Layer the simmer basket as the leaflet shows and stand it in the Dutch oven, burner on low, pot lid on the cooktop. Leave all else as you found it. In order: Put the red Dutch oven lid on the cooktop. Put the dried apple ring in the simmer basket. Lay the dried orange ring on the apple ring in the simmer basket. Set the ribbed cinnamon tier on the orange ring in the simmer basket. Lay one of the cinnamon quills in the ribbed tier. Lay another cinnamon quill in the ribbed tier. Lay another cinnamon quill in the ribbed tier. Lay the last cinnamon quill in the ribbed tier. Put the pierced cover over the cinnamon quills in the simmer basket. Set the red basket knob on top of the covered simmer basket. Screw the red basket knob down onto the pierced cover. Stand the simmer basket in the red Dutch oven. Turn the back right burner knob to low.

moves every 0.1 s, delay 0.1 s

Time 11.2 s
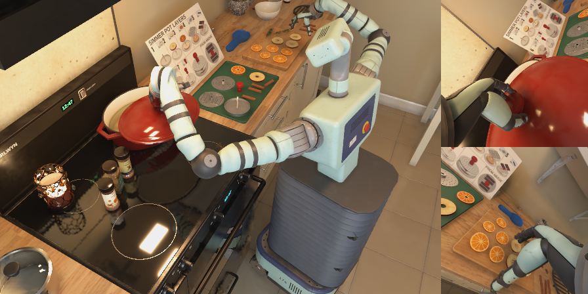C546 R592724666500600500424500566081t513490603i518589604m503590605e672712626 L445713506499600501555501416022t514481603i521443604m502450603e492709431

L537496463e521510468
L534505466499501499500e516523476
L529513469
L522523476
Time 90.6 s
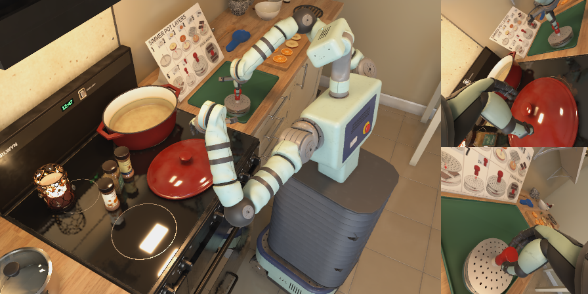C546 R515744574500600501494499600029t512518604i520559605m504559604e576666584 L480721477500600500554500416062t513498604i520423606m505424605e511728409

R502499500500444500500t501490500i500508500m501510500
R501498501500444500500t501493500i500507500m501508500
R501498501500444500500m501503500
R502499500500444500500
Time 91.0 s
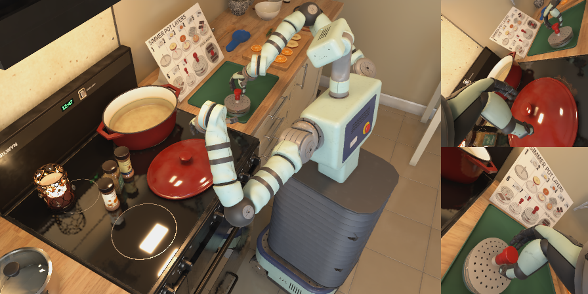C546 R515744574500600501422500562045t512510604i520567605m505568604e587676609 L480720477500600500554500416062t513498604i520423606m505424605e511728409

R502499500500443500500m500500501
R501499501500444499500
R501499502499444499500
R500499501499444500500
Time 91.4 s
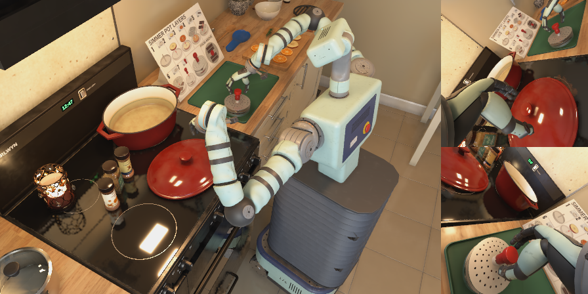C546 R515744574501600502402501481046t512510604i520568605m505568605e596692624 L480720477500600500554500416062t513498604i520423606m505424605e511728409

R500499501499444500500
R500499500499445500500t500504501i500497500m500497500
R501499499499452500500t500506501i500495500m500495500
R501499499499463500500i500495500m500495500
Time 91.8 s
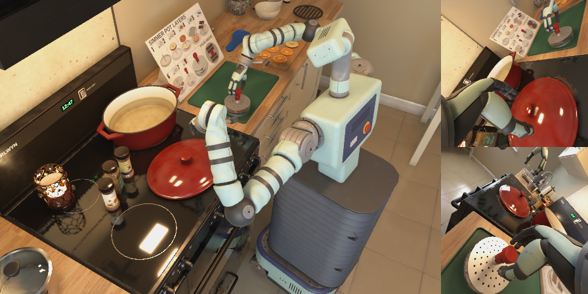C546 R515744574500600501447501415043t513511604i520567605m505567605e590706623 L480721477500600500554500416062t513498604i520423606m505424605e511728409

R502499500500479500500t500505500i500495500m500495500
Rt500505500i500495500m500495500
Rt500505500i500495500m500495500
Rt500505500i500495500m500495500
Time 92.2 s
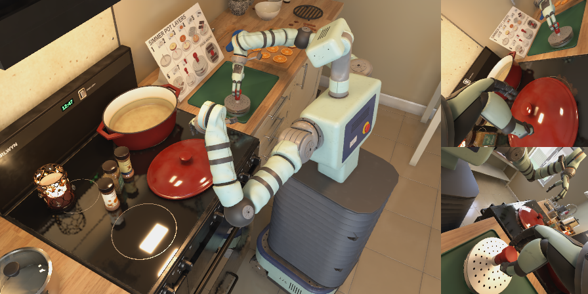C546 R515744574500600500471500404030t513518605i520560605m505561605e587708621 L480721477500600500554500416062t513498604i520423606m505424605e511728409

Rt500500499i500495500m500495500
Rt501506499i499498500m500497499
R501499500500502500500t501516496i499493498m500494497
R501500501500512500500t502526491i498489496m500490495
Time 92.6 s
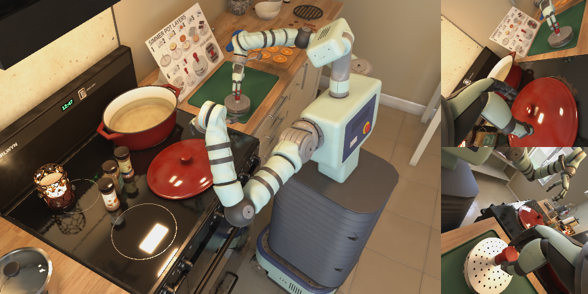C546 R515744574500600501471501404027t513519605i520558606m505558605e587708621 L480721477500600500554500416062t513498604i520423606m505424605e511728409

R501500501500525501500t503528490i498488496m500489495
R502500500500540501500i498487496m499488496
R501500500500551500500
R501500500500555500500
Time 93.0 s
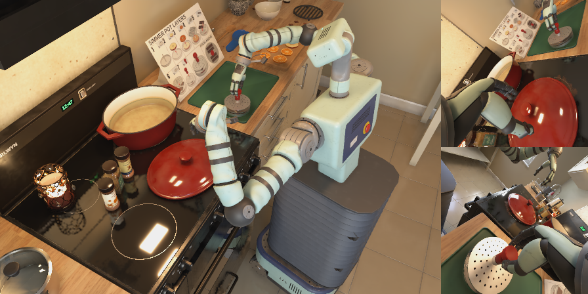C546 R515744574500600501431501428024t513521604i520558605m505557605e595701625 L480720477500600500554500416062t513498604i520423606m505424605e511728409

R501500500500557501500
R501500499499557501500
R501500499499557501500
R501500500500557501500
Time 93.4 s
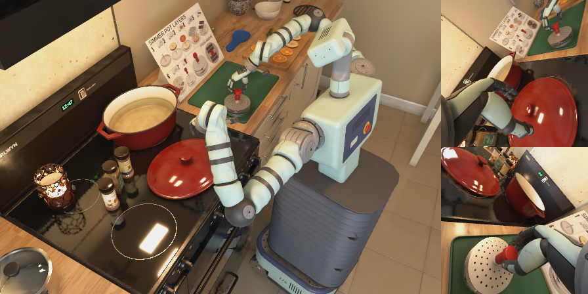C546 R515744574500600500400500505024t512521604i520558605m504557605e593683618 L480720477500600500554500416062t513498604i520423606m505424605e511728409

R501500500500557500500e471462452
R501500500500557500500
R501500500501558500500
R501500501501558500500
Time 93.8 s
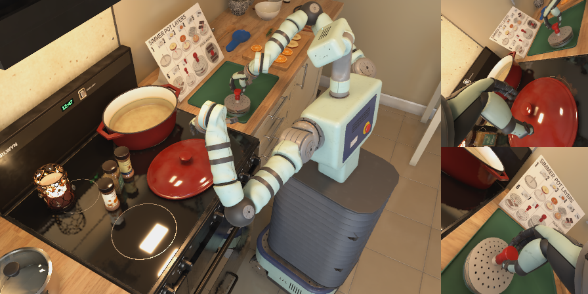C546 R515745574499600499439500579024t512521604i520558605m504557605e581668596 L480721477500600500554500416062t513498604i520423606m505424605e511728409

R501500501501556500500
R501500500500548499500
R501500500500536500500t502521494i499490498m501491497
R502499500500519500500t501507499i500497499m500497499
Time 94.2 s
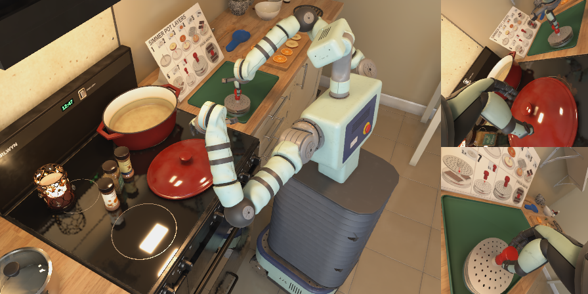C546 R515744574499600500511500599024t512521604i520557605m504557605e573667576 L480721476500600500554500416062t513498604i520423606m505424605e511728409

R502498500500503499500t501500500i500501500m500501500
R501498500500488499500t501499500i500502500
R502499499500475500500t501499500i500502500m500502500
R502499499500461500500t501499500i500503500m500502500e513500535
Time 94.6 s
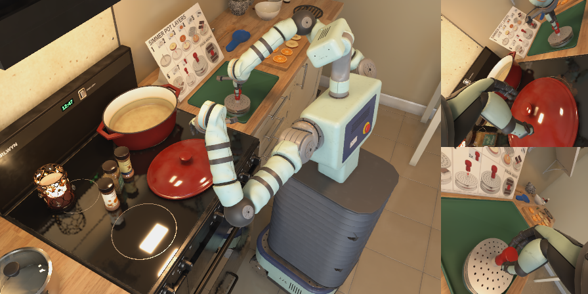C546 R515744574500600501508499600028t512518605i520559605m504558605e575666579 L480721477500600500554500416062t513498604i520423606m505424605e511728409

R502499500500449500500t500494500i500506500m500506500
R502498501500445500500t500492500i500509500m500509500
R501498500500444500500i500507500m501507500
R501499500500444500500t501497500
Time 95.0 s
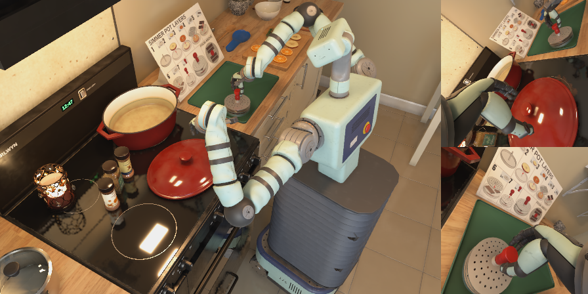C546 R515744574500600501437499578041t512512605i520566605m504566605e584671602 L480720477500600500554500416062t513498604i520423606m505424605e511728409

R501499500500443500500
R501499500500443500500
R502499501500444500500
R501499502499444499500
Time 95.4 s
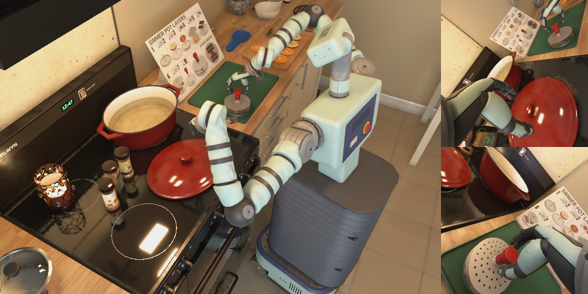C546 R515744573500600501400500502045t513511605i520568605m505568605e595686621 L480720477500600500554500416062t513498604i520423606m505424605e511728409

R500499501499444499500
R500499500499444500500
R501499500499445500500t500504500i500497500m500497500
R501499500499452500500t500506500i500495500m500495500
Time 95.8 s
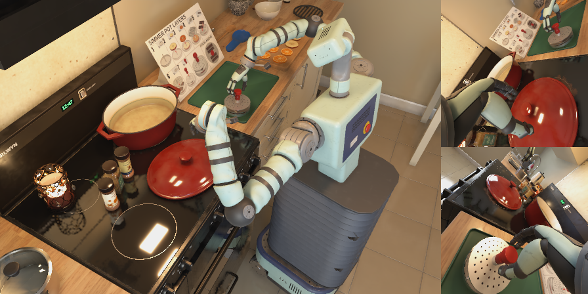C546 R515744574500600501432501427045t513511605i520568605m505568605e593703625 L480721477500600500554500416062t513498604i520423606m505424605e512728409

R501499499499463500500t500506500i500495500m500495500
R502499499500480501500t500505500i500495500m500495500
R502498500500493501500t500504500i500495500m500495500
R502498501t500504500i500495500m500495500
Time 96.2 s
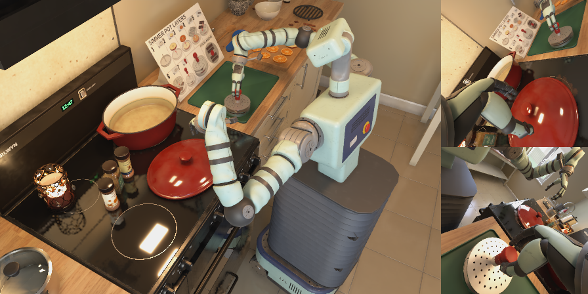C546 R515744574499600500471500404033t513517605i520562605m505562605e587708621 L480721477500600500554500416062t513498604i520423606m505424605e512728409

Rt500505500i500495500m500495500
Rt500500499i500495500m500495500
Rt500505499i499498500m500498499
R501499500500503500500t501516496i499494498m500494497
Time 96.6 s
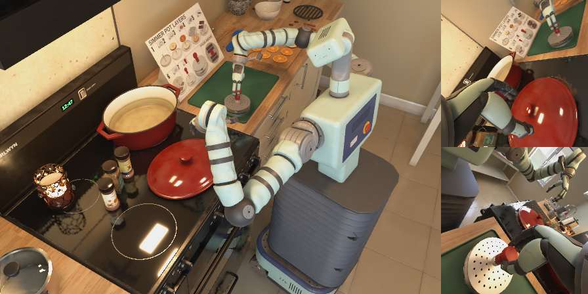C546 R515744574499600500472500404027t513518605i521558606m505558606e587708621 L480721477500600500554500416062t513498604i520423606m505424605e512728409

R502500501500513500500t502526492i498490497m500490495
R502501501501525500500t503528490i498489496m499488495
R501500500501539500500i498487496
R501500500500551500500
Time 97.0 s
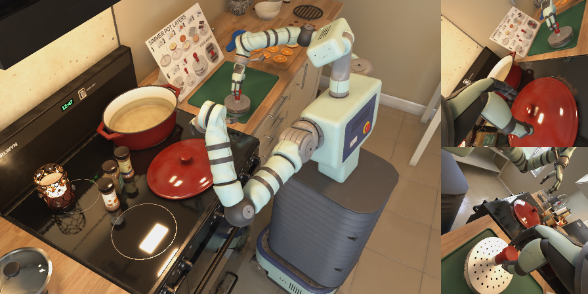C546 R515745574500600501446501416024t512521604i520557605m505557605e593703625 L480720477500600500554500416062t513498604i520423606m505424605e512728409

R501500500499556501500m500488496
R501500500499556501500
R501500499500556500500
R501500499500557500500
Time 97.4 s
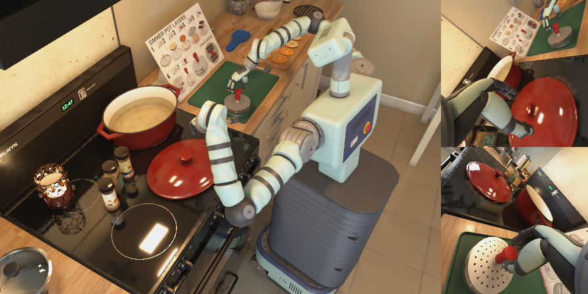C546 R515745574500600501401500483024t512521604i520557605m505557605e595685621 L480720477500600500554500416062t513498604i520423606m505424605e511728409

R501500499500558501500
R501500500500557501500e471465452
R501500500500557500500
R501500500501557500500
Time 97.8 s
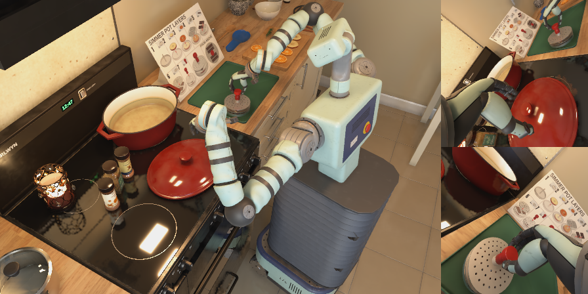C546 R515745574499600499423500564024t512521604i520557605m505557605e584670601 L480721477500600500554500416062t513498604i520423606m505424605e511728409

R501500500501558500500
R501500500500556500500
R501500500500547500500
R501500500500536499500t503520494i499491498m500491497
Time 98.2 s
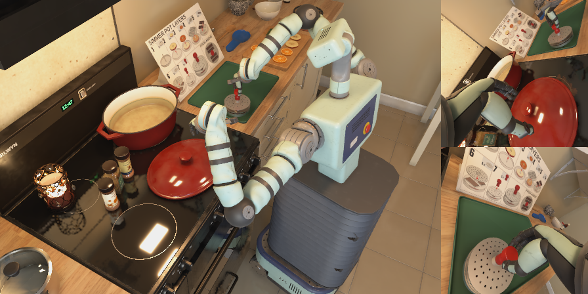C546 R515745574499600500497500600024t511521604i520557605m505557605e575666578 L480721476500600500554500416062t513498604i520423606m505424605e511728409

R501499500500520499500t501507498i500497499m500497499
R501498500500504499500t501500500i500501500m500501500
R502499500500488500500t501499500i500502500m500501500
R502499499500474500500t501499500i500502500m500502500
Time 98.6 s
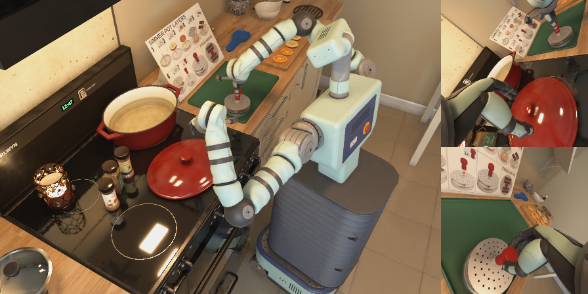C546 R515744574499600501518499598027t511519604i520558605m505558605e573666576 L480721477500600500554500416062t513498604i520423606m505424605e511728409

R502499499500460499500t501499500i500503500m500502500
R502499500500449499500t500494500i500506500m500506500e518505549
R502499500500445500500t501491500i500509500m500509500
R502498500500444500500t501493500i500506500m501507500
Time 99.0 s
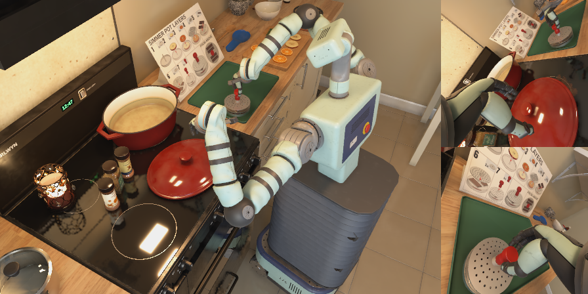C546 R515745574500600501455499589035t512515604i520563605m505563605e581667595 L480721477500600500554500416062t513498604i520423606m505424605e511728409

R501498500500443500500i500504500
R501499500500443500500t500499500
R501499501500444500500
R501499501500444499500
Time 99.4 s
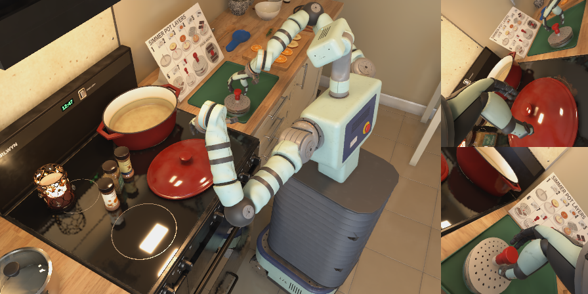C546 R515745573500600501403500524046t512510604i520568605m506568605e593681617 L480720477500600500554500416062t513498604i520423606m505424605e511728409

R501499501499443499500
R500499501499443500500t500501500
R500499501499444500500
R500499501499446500500t500504500i500497500m500497500
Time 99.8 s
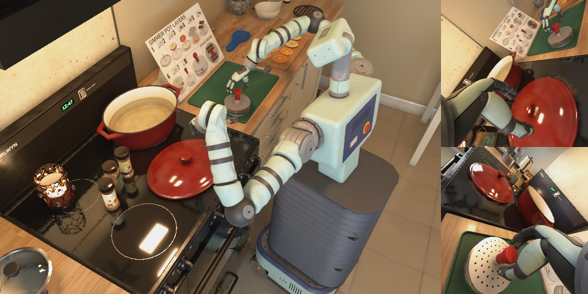C546 R515744574500600502418501442045t512510604i520568605m506568605e595698625 L480720477500600500554500416062t513498604i520423606m505424605e511728409

R501499500499453500500t500505500i500495500m500495500
R502499499499463500500t500505500m500495500
R502498499500479500500t500504500i500495500m500495500
Rt500504500i500496500m500495500
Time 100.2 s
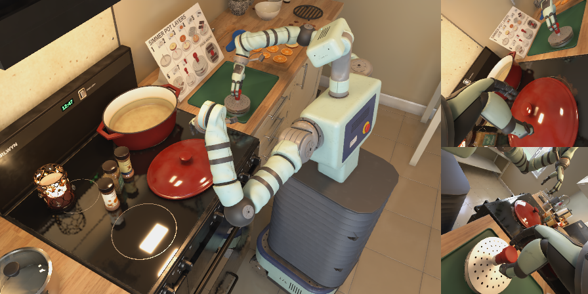C546 R515744574500600500469500405036t513515604i520564605m506563605e587707622 L480721477500600500554500416062t513498604i520423606m505424605e511728409

Rt500504500i500496500m500495500
Rt500504500i500496500m500495500
Rt500504500i500496500m500495500
Rt500499500i500496500m499500500
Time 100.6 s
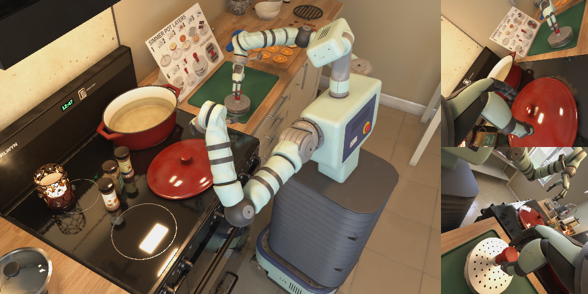C546 R515744574500600501471501404028t513518604i520559605m506558606e587707621 L480720477500600500554500416062t513498604i520423606m505424605e511728409

R501499500500502500500t500504499i499499500m500497499
R501500501500512501500t501515496i499495498m500493497
R501501501500525501500t502521495i499493498m500490497
R502501501500540500500t502519495i499492498
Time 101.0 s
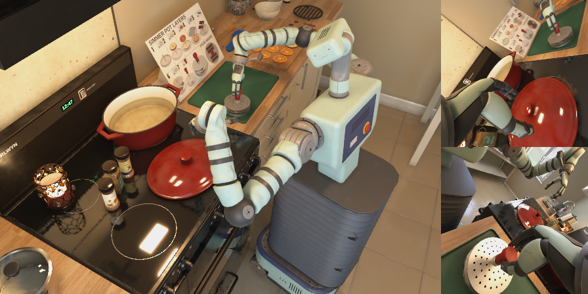C546 R515745574499600501458501409025t513520604i520557605m506557605e591705624 L480721477500600500554500416062t513498604i520423606m505424605e511728409

R502500500500551500500t502520494i498491498m499490496e520467506
R502500500500554501500t502522493i498489497m499488495
R502500499499554501500t503525492i498488497m499487495
R501500499499555501500
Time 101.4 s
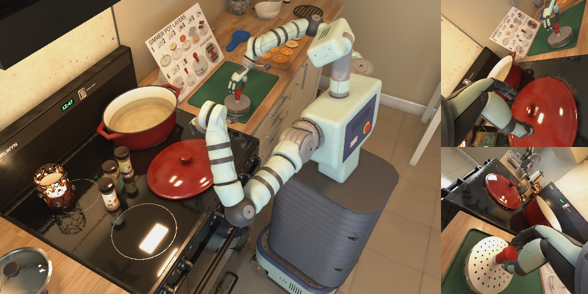C546 R515745574500600501408501462024t512521604i520558605m505557605e596689623 L480720477500600500554500416062t513498604i520423606m505424605e511728409

R501500500499557501500
R501500500500558501500t503525491
R501500500500557500500e470464450
R501500500501557500500
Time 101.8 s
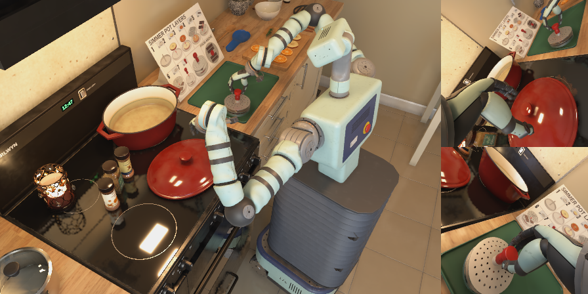C546 R515745574500600499410500544024t512521604i520557605m504557605e588672607 L480720477500600500554500416062t513498604i520423606m505424605e511728409

R501500500501558500500
R501500500501558500500
R502500500501556500500
R502500500501548500500
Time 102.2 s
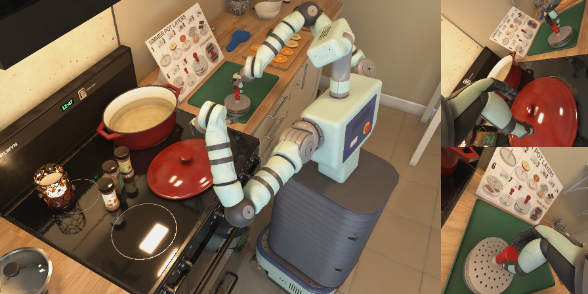C546 R515745574500600500476500597024t512521604i520557605m504557605e576665582 L480721477500600500554500416062t513498604i520423606m505424605e511728409

R501500500501538500500t503520494i499490497m500490496
R502499500501522500500t501508498i500496499m500496499
R502498500500505500500t500499500i500501500m500501500
R502498500500489500500t500499500
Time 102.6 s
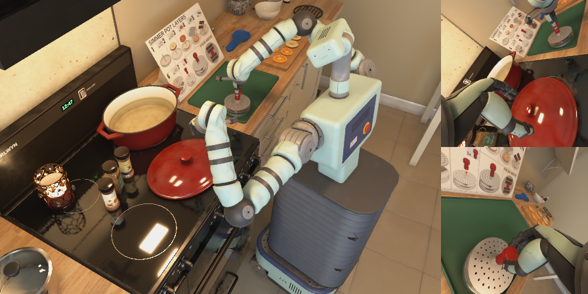C546 R515745574500600501521500598025t511520604i520558605m504558605e573666573 L480721477500600500554500416062t513498604i520423606m505424605e511728409

R502499500500476500500t500499500i499502500m500502500
R502499500500462500500t500499500i500502500m500502500e513498533
R501499500500450500500t500495500i500505500m500505500
R501498500500445500500t500490500i500509500m500508500
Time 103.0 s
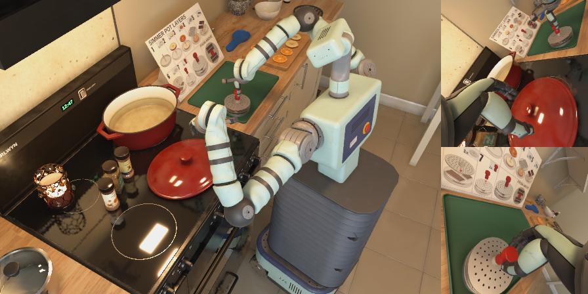C546 R515745574500600500477500597030t512518604i520560605m504560605e579665587 L480721477500600500554500416062t513498604i520423606m505424605e511728409

R502498500500444500500t501493500i500507500m501507500
R502499500500444500500
R501499500499443500500
R501499501499443500500
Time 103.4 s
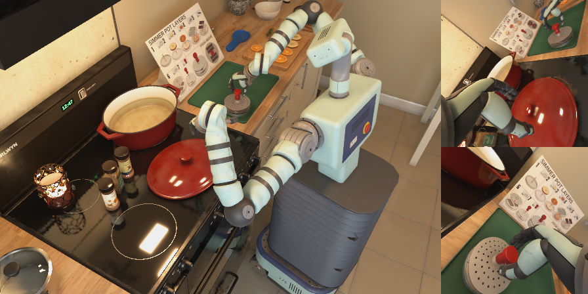C546 R515745573500600501411500546045t512511604i520568605m505568605e590676612 L480720477500600500554500416062t513498604i520423606m505424605e511728409

R501499501500444500500
R501499501500444500500
R501499501499444500500
R500499501499444500500
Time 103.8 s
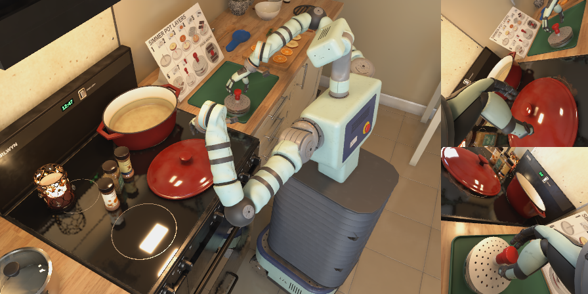C546 R515745574500600502407501463045t513510604i520568605m505568605e597692624 L480720477500600500554500416062t513498604i520423606m505424605e511728409

R500499500499444499500t500503500i500498500m500498500
R501499500499452500500t500506500i500495500m500495500
R501499499499462500500m500495500
R502499499499478500500t500505500i500495500m500495500
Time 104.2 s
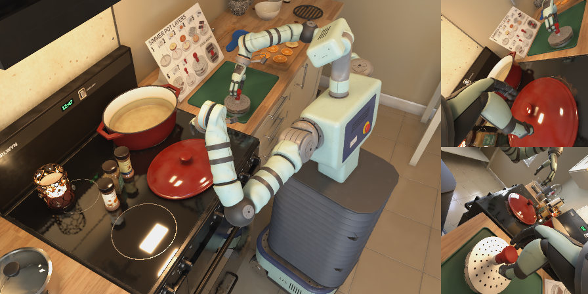C546 R515745574500600501459501409039t513514604i520565605m505565605e588706622 L480721477500600500554500416062t513498604i520423606m505424605e511728409

R502498500500492500500t500504500i500495500m500495500
Rt500504500i500495500m500495500
Ri500495500m500495500
Rt500504500i500495500m500495500
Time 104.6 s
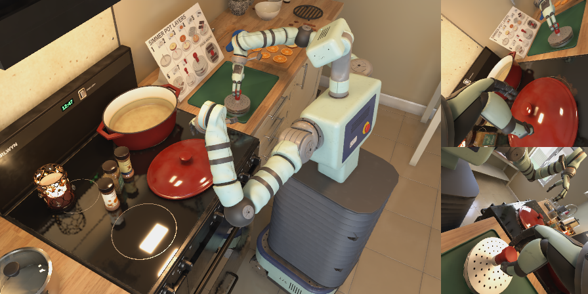C546 R515744574500600500472500404029t513518604i520559605m505559605e587706621 L480720477500600500554500416062t513498604i520423606m505424605e511728409

Rt500503500i500499500m500498500
R502499500500502500500t501513497i499494498m500494497
R502500501500511500500t502523493i498490497m499490495
R502501501500523500500t503526491i498488496m499488495
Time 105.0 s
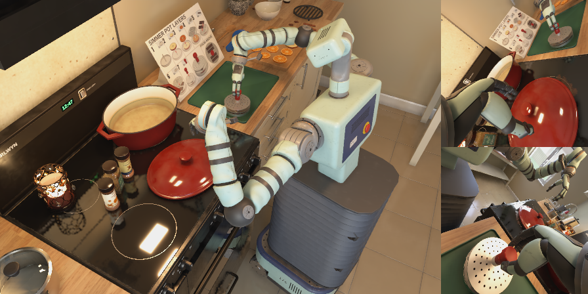C546 R515745574500600501468501405025t512520604i520557605m505557605e588706622 L480721477500600500554500416062t513498604i520423606m505424605e511728409

R502501500500538501500t503526491i498486496m499487495e521479510
R501501500500551501500
R501501500500555500500
R501501500499554500500
